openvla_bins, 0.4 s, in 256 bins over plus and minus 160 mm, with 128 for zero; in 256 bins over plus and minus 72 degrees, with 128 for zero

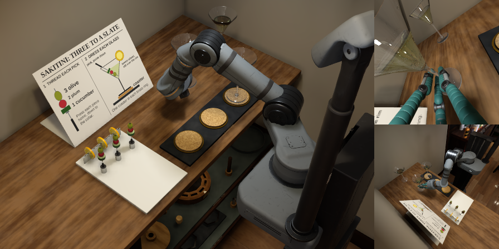R -6 -208 1963, 17 -27 95, 98 16 -13, 15. Camera 1369, 1 -69 -73

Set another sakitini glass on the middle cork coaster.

164 171 84 128 139 139 19
